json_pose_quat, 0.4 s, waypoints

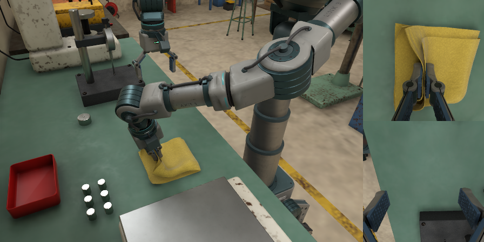R 466 -42 191, 0 0 -100, 100 3 0, 96. L 539 133 36, -24 -20 -95, -96 -5 26, 3. Base. Camera 687 670 560, -32 -74 -60, -92 40 -1
{"right": {"position": [0.466, -0.042, 0.191], "rotation": [0.000, 0.698, 0.716, 0.000], "gripper": 0.096}, "left": {"position": [0.539, 0.133, 0.036], "rotation": [0.157, 0.723, -0.673, -0.023], "gripper": 0.003}, "base": [0.000, 0.000, 0.000]}

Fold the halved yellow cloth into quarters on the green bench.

{"left": {"position": [0.554, 0.133, 0.038], "rotation": [0.164, 0.716, -0.678, -0.016], "gripper": 0.042}}
